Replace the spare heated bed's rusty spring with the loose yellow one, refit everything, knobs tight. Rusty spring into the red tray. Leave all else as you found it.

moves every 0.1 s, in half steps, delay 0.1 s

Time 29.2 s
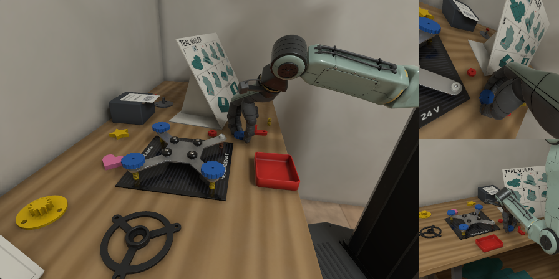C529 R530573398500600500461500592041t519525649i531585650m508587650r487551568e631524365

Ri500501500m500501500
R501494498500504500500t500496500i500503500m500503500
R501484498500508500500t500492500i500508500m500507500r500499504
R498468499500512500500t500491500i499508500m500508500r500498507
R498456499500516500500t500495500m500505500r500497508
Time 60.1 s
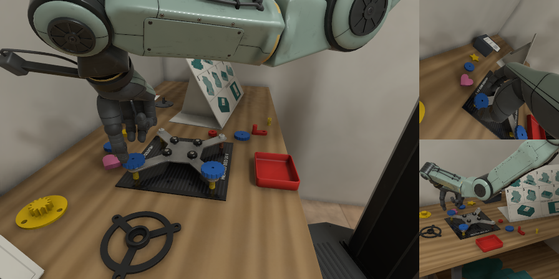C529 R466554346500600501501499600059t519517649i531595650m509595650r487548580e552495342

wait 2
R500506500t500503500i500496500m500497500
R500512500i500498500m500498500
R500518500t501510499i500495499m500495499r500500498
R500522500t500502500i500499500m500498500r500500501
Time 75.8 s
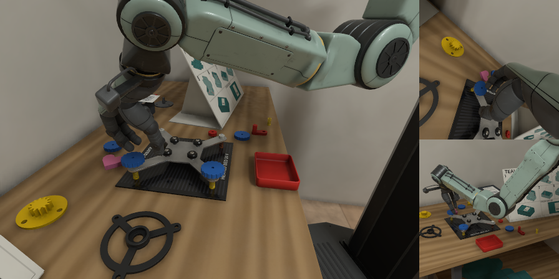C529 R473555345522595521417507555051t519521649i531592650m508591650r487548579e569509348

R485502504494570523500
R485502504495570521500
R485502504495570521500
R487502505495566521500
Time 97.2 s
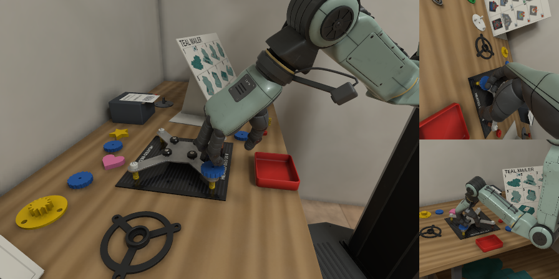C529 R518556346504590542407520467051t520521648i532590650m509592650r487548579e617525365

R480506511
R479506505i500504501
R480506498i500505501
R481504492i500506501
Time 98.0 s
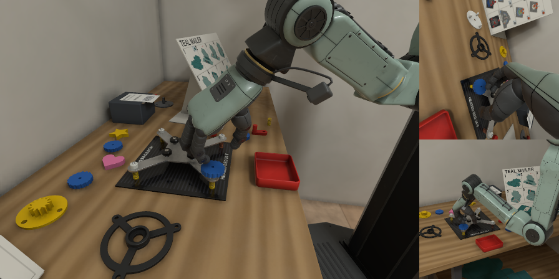C529 R511556345505590543407521468050t520521648i530589650m509592650r487548579e610524362

R507506480
R511506481
R516506484i502507500
R520506489
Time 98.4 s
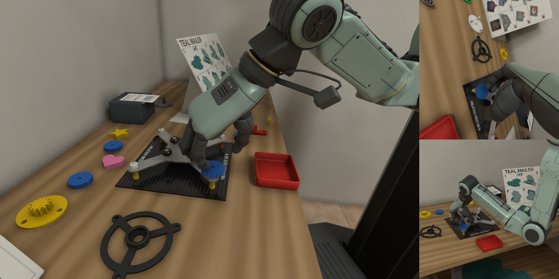C529 R512556341505590543407520468051t520521648i530591650m509592650r487548579e610524362

R522506493i503506500
R522506501
R523508506
R519508511i502501501
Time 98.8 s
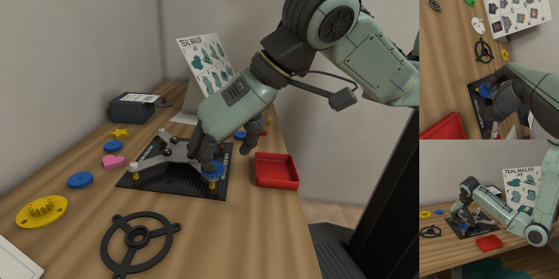C529 R516555340504590543407520468054t520521648i531595650m509592650r487548579e613524363

R517508517
R511510523i501497501
R503510527i499496500
R496510527
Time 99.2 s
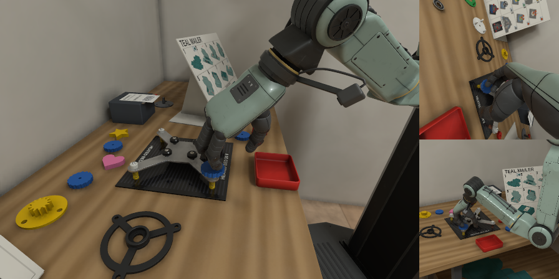C529 R519555342504591542407519467053t520521648i533594651m509592650r487548579e617525364

R491510523i499500500
R487508518i499502500
R484506513
R480506508i499504500
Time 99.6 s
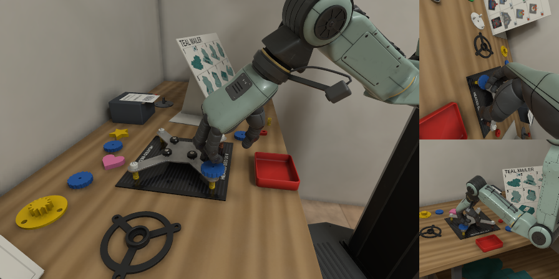C529 R517556347504590543408520468051t520521648i531589650m509592650r487548579e617525364

R477506501
R479504495i500506501
R481504489
R486504482i501507501
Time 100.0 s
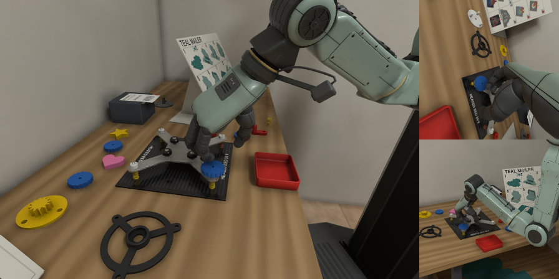C529 R513556347505590543408521468050t520521648i530588649m509592650r487548579e613524363

R492504480i501507501
R498504479i502507501
R503506478i502507501
R509506480
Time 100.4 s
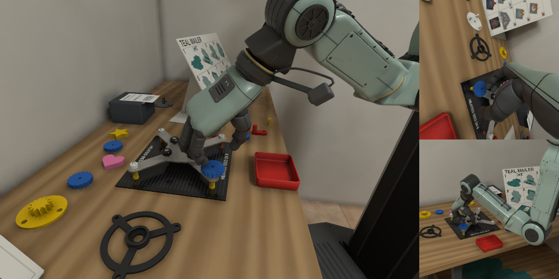C529 R511556344505590543407520468051t520521648i530590650m509592650r487548579e610524362

R514506483
R518506488i503506501
R520506492i503506500
R523508499
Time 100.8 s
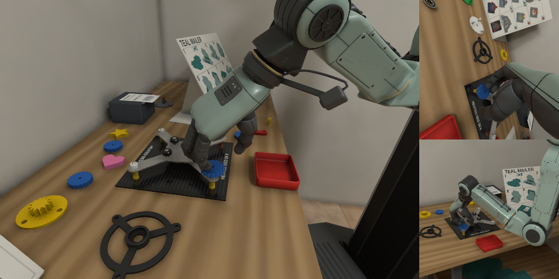C529 R513555340504590543407520468052t520521648i530592650m509592650r487548579e611524362

R522508503
R520508509i502502500
R517508514
R512500514i501498501
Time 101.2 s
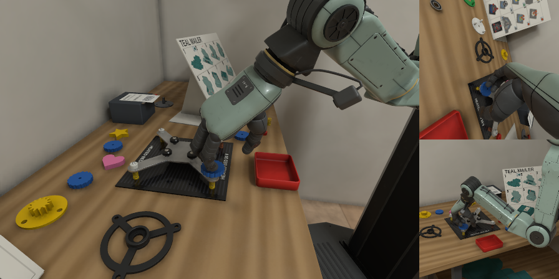C529 R517555341504590543407519468055t520521648i532597650m509592650r487548579e615525363

R507492510501502496500i500496501
R498490503497518500500i499495500
R488494499494540508500i498496500
R484500498490556515500
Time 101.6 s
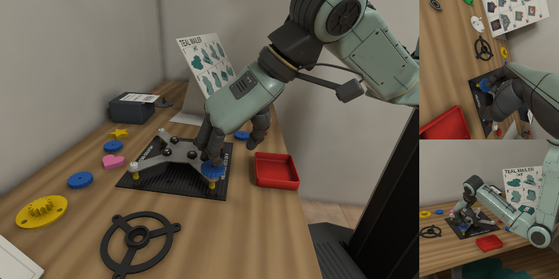C529 R519554343506591542407520470053t520521648i533594651m509592650r487548579e615525364

R482504497487566518500i499499500
R481504499487570518500
R481502499487574518500
R484502498486574520500
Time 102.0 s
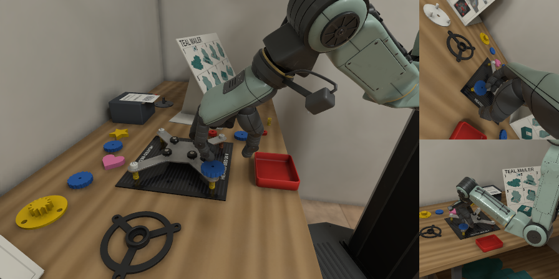C529 R515554342512595528402507519052t520521648i531591650m509592650r487548579e611524361

R484502498486574520500
R484502498486574520500
R484504498486574520500
R484504498486568517500
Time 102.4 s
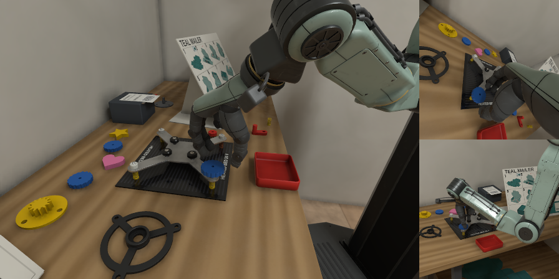C529 R511555341509599511428499569052t520521648i531591650m509592650r487548579e603523356

R487502498488558514500
R493500500494538508500
R497500500498514503500
hold
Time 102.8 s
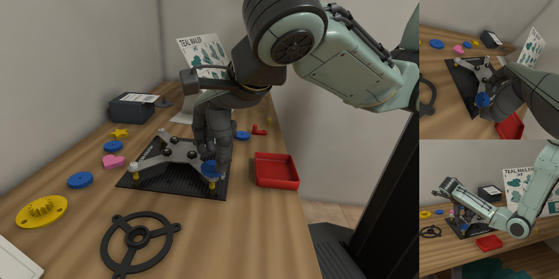C529 R508556340501600500461500592052t520521648i531591650m509592650r487548579e596521353

hold
R500504500
R500510500
R501518498
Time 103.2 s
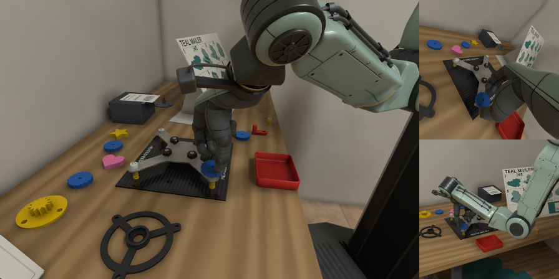C529 R508556340500600500464500593052t520521648i531591650m509592650r487548579e596521353

R501522498
R500522500
R500518500
R500510500
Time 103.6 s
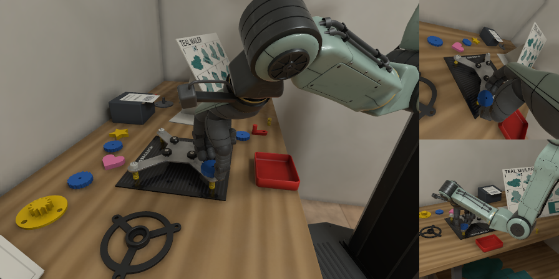C529 R508560340500600500464500593052t520521648i531591650m509592650r487548579e597521353

hold
hold
Rt500501501i500497500m500498500
Rt500504501i500494500m500495500
R500500500500496500500i500493500m500495500
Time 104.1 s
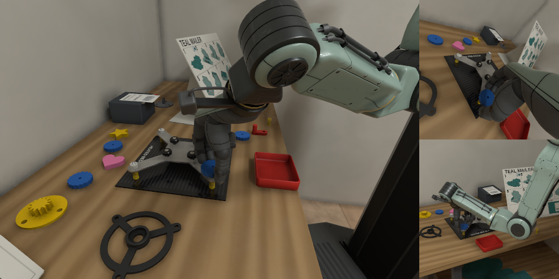C529 R508562340500600500464500593050t520521649i531590650m509591650r487548579e597521353

R500500500500486500500t500505500m500495500
R500500500500456500500t500502499i500498499m500499499
R500500500500428500500t500508499i499495499m499497499r500501499
R502500501499420502500t501515497i499492498m499494498r500500497
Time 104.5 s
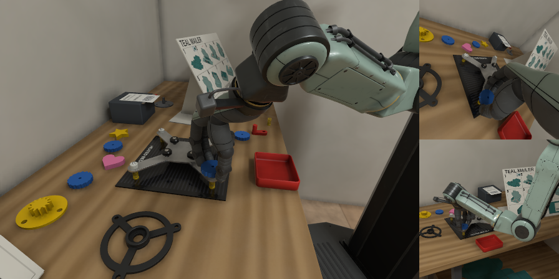C529 R508562340501600500443501582042t520525649i531585650m509586650r487548579e601522355

R502498501499424502500t501519496i499490498m499491498r500500496
R500498500499428502500m500492498
R499500502499432502500t500519496i499489498m500491498r500500497
R499498502499436502500t500518496r500500497
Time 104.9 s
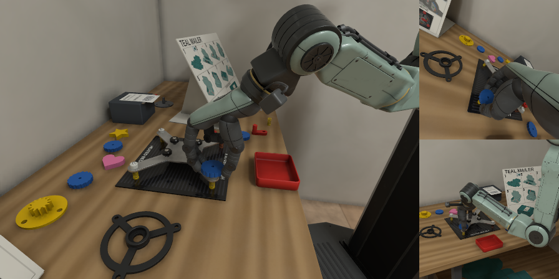C529 R508562340501600500410501544039t520527649i531584650m508585649r487548576e614524363

R500498500499438502500t500517496i499490498m500493498r500500497
R499500502499440502500t500515497i499492498m500494498r500501497
R499500502499442502500t500512498i499493499m500495499r500501497
R499498502500444500500t500510498i499495499m500496499r500501497
